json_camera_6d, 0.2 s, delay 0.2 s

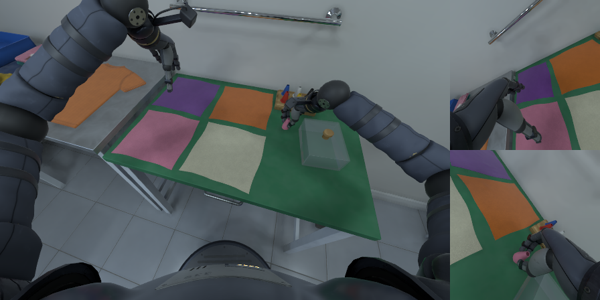R 244 -107 651, 0 59 81, -20 -79 58, 14, tips 15 33 124, 24 63 125, 6 62 125, -10 42 57, -22 41 51. L -156 -220 502, 0 59 81, 2 81 -59, 96, tips 15 12 123, 21 -106 124, 4 -106 125, -13 -107 122, -28 -104 102. Base. Head -1 54. Camera 1270, 0 -59 -81
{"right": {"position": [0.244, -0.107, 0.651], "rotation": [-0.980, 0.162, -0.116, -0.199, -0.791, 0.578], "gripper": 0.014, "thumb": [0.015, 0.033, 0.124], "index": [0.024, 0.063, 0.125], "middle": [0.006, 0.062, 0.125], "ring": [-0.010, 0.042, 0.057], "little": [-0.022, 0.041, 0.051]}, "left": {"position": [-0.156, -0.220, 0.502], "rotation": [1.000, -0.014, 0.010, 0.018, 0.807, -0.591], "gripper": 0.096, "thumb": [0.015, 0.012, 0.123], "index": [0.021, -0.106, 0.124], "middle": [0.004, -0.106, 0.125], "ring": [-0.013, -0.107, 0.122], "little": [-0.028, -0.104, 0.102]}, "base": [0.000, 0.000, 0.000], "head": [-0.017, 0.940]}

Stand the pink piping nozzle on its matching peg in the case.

{"right": {"position": [0.251, -0.145, 0.611], "rotation": [-0.980, 0.162, -0.117, -0.200, -0.792, 0.577], "gripper": 0.000, "thumb": [0.016, 0.045, 0.121], "index": [0.023, 0.057, 0.123], "middle": [0.006, 0.057, 0.123], "ring": [-0.010, 0.042, 0.056], "little": [-0.022, 0.041, 0.052]}, "left": {"position": [-0.156, -0.220, 0.502], "rotation": [1.000, -0.014, 0.010, 0.018, 0.807, -0.591], "gripper": 0.096, "thumb": [0.015, 0.012, 0.123], "index": [0.021, -0.106, 0.124], "middle": [0.004, -0.106, 0.125], "ring": [-0.013, -0.107, 0.122], "little": [-0.028, -0.104, 0.102]}, "base": [0.000, 0.000, 0.000], "head": [-0.017, 0.940]}
